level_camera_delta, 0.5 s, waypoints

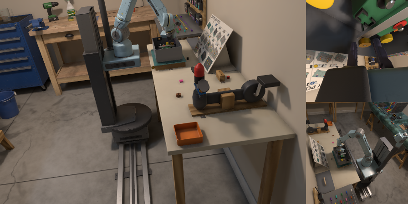R 88 581 1724, 23 90 37, -86 1 51, 33. Base. Camera 1539, -6 52 85, 99 11 0

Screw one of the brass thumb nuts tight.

R502501516449399506500 B500500500
